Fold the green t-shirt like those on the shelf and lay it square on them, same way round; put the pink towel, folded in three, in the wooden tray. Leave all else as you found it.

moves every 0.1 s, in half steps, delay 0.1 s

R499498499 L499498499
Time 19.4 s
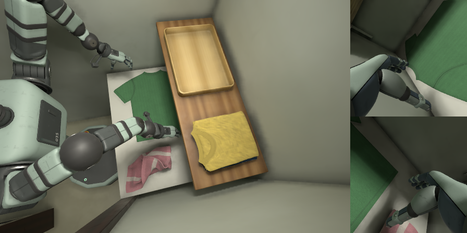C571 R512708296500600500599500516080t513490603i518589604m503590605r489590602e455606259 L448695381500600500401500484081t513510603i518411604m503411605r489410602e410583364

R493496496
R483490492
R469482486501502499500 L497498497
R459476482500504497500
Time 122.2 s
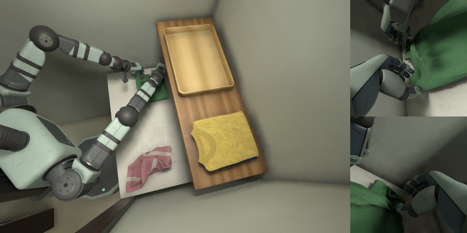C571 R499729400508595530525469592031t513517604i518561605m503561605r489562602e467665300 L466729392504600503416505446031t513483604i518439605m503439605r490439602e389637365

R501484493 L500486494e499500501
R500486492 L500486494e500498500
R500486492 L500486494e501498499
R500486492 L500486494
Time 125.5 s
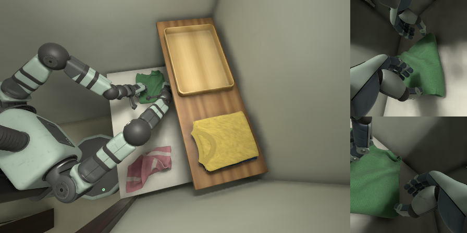C571 R508725362502599514515486598035t513515604i518564605m503563605r489564602e483638278 L475725355507599509435511425036t512485604i518436605m503436605r489436602e408633340

R502508483497498500500 L501510484500496500500e511522502
L500504492e506514503
R497500497
hold
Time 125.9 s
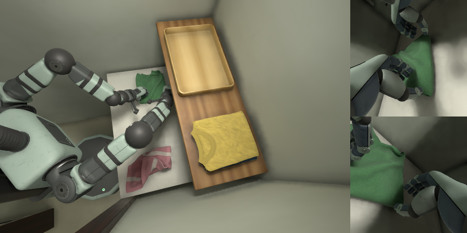C571 R508727359501599513514487598035t513515604i518564605m503563605r489564602e483638277 L476727353507599509437512423036t512485604i518436605m503436605r489436602e410635341

hold
R497498500
hold
R496498502 L496498502
R495498503
L496498502
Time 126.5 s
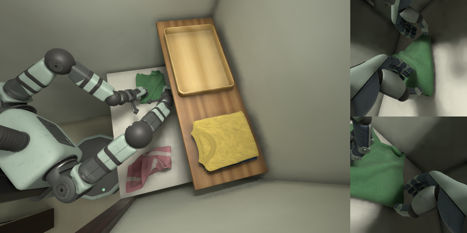C571 R508727359501599512514487598035t513515604i518564605m503563605r489564602e483638277 L476727353507599509437511423036t512485604i518436605m503436605r489436602e410635341

hold
hold
hold
R499502499 L501504493501494499500
R500506500 L505508488503490497500e517526493
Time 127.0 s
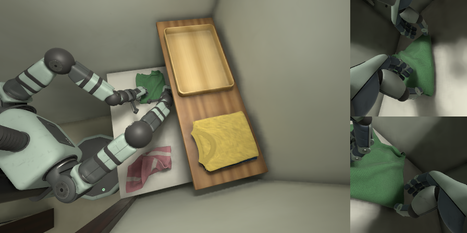C571 R508727359501599512514487598035t513515604i518564605m503563605r489564602e483639277 L476727353507599510438512423036t512485604i518436605m503436605r489436602e410636340

R501510499501500499500 L506510487503488497500e517532496
R499512499 L505512491501488499500e515530495
R497514497501500499500 L502514491501492499500e514528496
R497514500 L498514496501494499500e510526501
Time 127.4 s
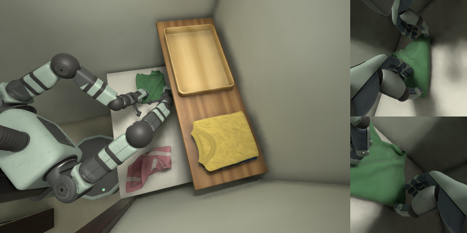C571 R509730359502599513514487598035t513515604i518564605m503563605r489564602e484641278 L477730350507599511444513418036t512485604i518436605m503436605r489436602e414642339

R497516500 L499516499e506524505
R497514500 L497516500e503522508
R497508500 L497510500e502516507
hold
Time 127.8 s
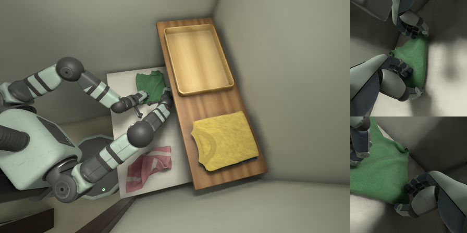C571 R509733359502599513514486598035t513515604i518564605m503563605r489564602e484643279 L477733350507599512446514417036t512485604i518436605m503436605r489436602e414646340

hold
hold
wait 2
R499500499
R497502500 L497502500
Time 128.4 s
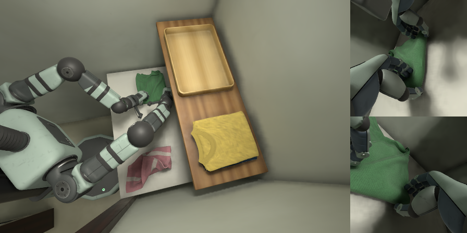C571 R508733359502599513514486598035t513515604i518564605m503563605r489564602e484643279 L477733350507599512446514417036t512485604i518436605m503436605r489436602e414646340

R497504500 L497504500
R497504500 L497504500
R497506500 L499504501
R497506500 L500504500
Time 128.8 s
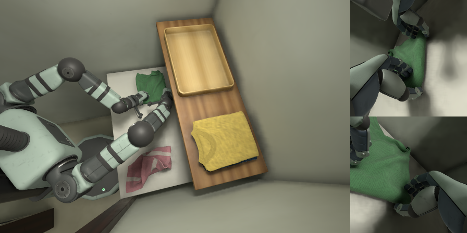C571 R509735359502599514514486598035t513515604i518564605m503563605r489564602e484644279 L477734350507599512446514417036t512485604i518436605m503436605r489436602e415646340

R497506500 L499504499
R497504500 L497504500
R497504500 L497504500
R499506501
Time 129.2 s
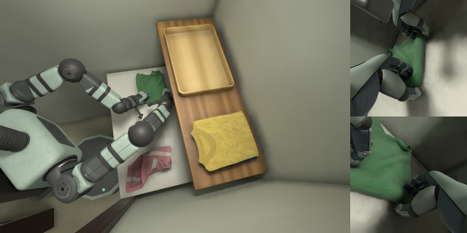C571 R508736360502599514514486598035t513515604i518564605m503563605r489564602e485645279 L478735350508599512446514417036t512485604i518436605m503437605r489436602e415647340

R499506501 L497502500
R497504500i500500501 L497504500m500499500
R497504500
R499506499i499501501 Li500501500
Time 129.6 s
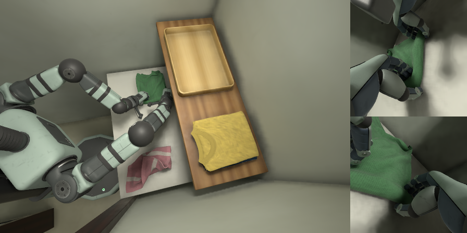C571 R508736360502599514514486598035t513515604i518562606m503563605r489564602e485646280 L477736350508599512446514417036t512485604i518436605m503436605r489436602e415647340

L499504501
R499506499i500502500
Ri500502500
hold
Ri500502500
Rt500499501i500502500 L497504500i499500501
Lt500501500
Rt500501500i500500501m500499500r500499500 Lt500499500i500501500m500500501r500501500
Rt500504500i500496500m500496500r500495500 L499504501t500495500i500505499m500504500r500504500
R499506501t500505500i500495500 L500504503i500507499
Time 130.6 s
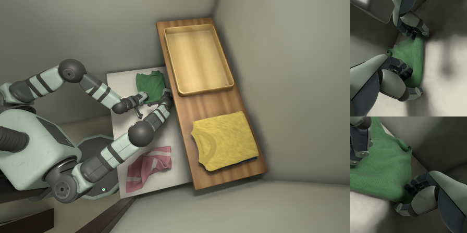C571 R508736360502599514514486598034t513516604i517563606m503562605r489563602e485646280 L478736351508599512446515417034t512484604i517437605m503438605r489437602e415648340

Ri500494500m500496500r500496500 L500506503i500505500m500505500r500504500
R499506501t500505500i500495500m500496500r500496500 L499506501t500496500i500505500m500504500r500504500
R499508501t500505500i500494500m500496500r500496500 L497504500t500496500i500505500m500504501r500504500
R499508501t500505500i500494500m500495500r500496500 L499506501t500496500i500505500m500504500r500504500
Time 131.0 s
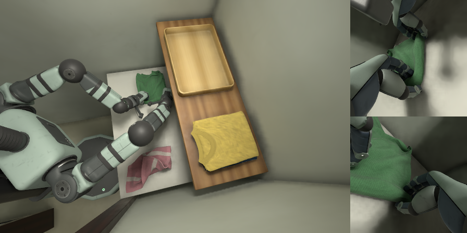C571 R509736361502599514514485598024t513521605i518558606m503558605r489557602e484647280 L478736351508599513446515417025t513479604i517441606m503442605r489442602e415648340

Rt500505500i500494500m500495500r500496500 L499506501t500496500i500506500m500505500r500504500
R499508499t500505499i500493499m500495500r500496500 L499506501t500496500i500506500m500505500r500504500
R499508501t500506499i500497499m500495500r500496500 Lt500496500i500507499r500504500
Rt500506499m500495500r500496500 L497508500t499495500i500508499m500505500r500504500
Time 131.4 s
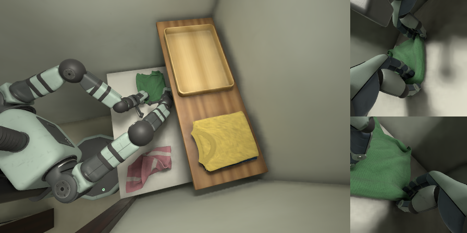C571 R509736362502599515514485598017t513524605i518555606m503553605r489553602e484647281 L479736352508599513446515417018t513476605i517445606m503446605r489446602e415648340

R499508499m500495500r500496500 L497506500t499495500i500506499m500505500r500504500
R499508499i500499500m500494500r500496500 L497506500t499494500i500502500m500505500r500504500
Rt499506500m500494499r500496500 L497508500t500493500m500505500r500505500
R499508499t499501500m500493499r500495500 Lt500493499i500501499r500505500
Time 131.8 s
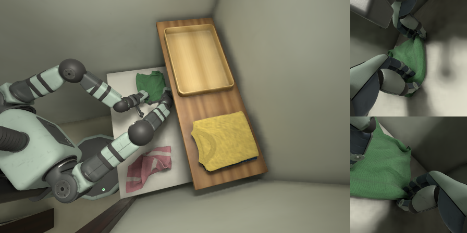C571 R509736362502599514514485598014t513525605i518554605m503549606r489548602e484647281 L479736353508599513446515417012t513472605i518448606m503449606r489451602e415648340

R499508499t500503499m500497499r500497500 L496506499t500492499m500501499r500505500
Rt501511497i500494499m501495498r500497500 Lt500492499r500505500
Rt502520493i500490497m501493496 Lr500506500
Rt502525491i499488496m501491496 Lt500492499i500501500r500506499
